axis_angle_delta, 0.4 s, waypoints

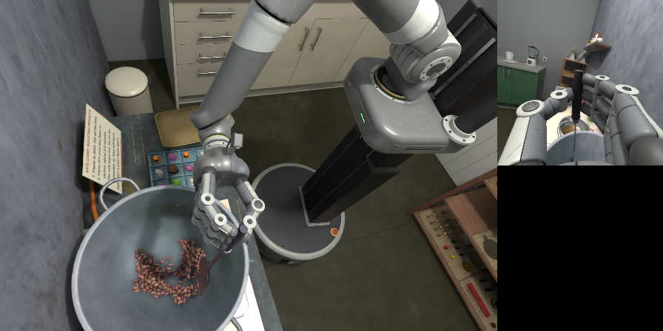R 545 379 474, -7 99 12, 98 4 20, 9, tips 0 -22 175, 30 11 178, 0 11 178, -30 10 177. Base. Camera 615 505 950, -21 -47 -86, -98 11 18

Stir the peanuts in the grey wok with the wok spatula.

position: -1.2 0.3 0.4; rotation: 0.96 0.28 0.08 8.6; gripper: 0.0; thumb: 0.0 2.8 -1.3; index: 0.0 -1.5 -0.7; middle: 0.0 -1.9 -0.9; ring: 0.0 -1.5 -0.7
